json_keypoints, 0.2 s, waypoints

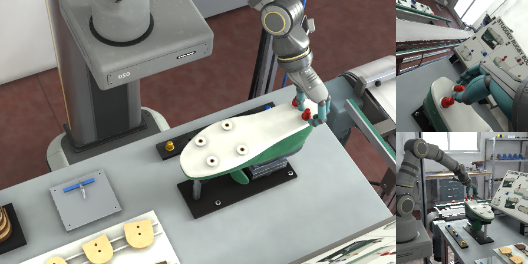R 514 213 203, -1 -1 -100, 97 23 -1, 21, tips 13 23 104, 20 56 105, 5 57 105. Base. Camera 1104 -370 1223, -51 29 -81, 44 90 5
{"arm": {"points": [514.7, 214.2, 323.2, 493.6, 208.3, 203.4, 533.6, 217.8, 202.9], "thumb": [12.9, 22.8, 104.0], "index": [20.3, 55.9, 104.8], "middle": [5.1, 57.2, 105.2]}, "base": [0.0, 0.0, 0.000]}

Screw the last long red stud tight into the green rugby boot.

{"arm": {"points": [515.0, 212.2, 324.4, 498.0, 198.6, 204.5, 531.3, 224.5, 204.3], "thumb": [12.3, 21.4, 103.9], "index": [20.2, 55.2, 104.8], "middle": [5.0, 57.3, 105.1]}, "base": [-0.1, 0.0, 0.000]}
